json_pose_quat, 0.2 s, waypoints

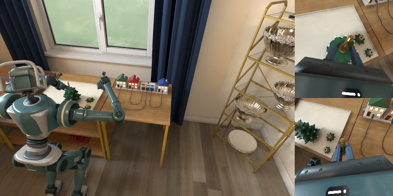R 456 -302 229, 57 35 -75, 53 -85 1, 12. L 476 33 161, 57 -37 -73, -54 -84 0, 41. Base. Camera -747 -815 1147, 77 8 -63, 14 -99 4
{"right": {"position": [0.456, -0.302, 0.229], "rotation": [0.094, -0.899, -0.256, -0.343], "gripper": 0.012}, "left": {"position": [0.476, 0.033, 0.161], "rotation": [0.102, 0.893, -0.262, 0.350], "gripper": 0.041}, "base": [0.000, 0.000, 0.000]}

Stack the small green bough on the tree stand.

{"right": {"gripper": 0.000}, "left": {"position": [0.469, 0.035, 0.168], "rotation": [0.100, 0.895, -0.258, 0.351], "gripper": 0.052}}
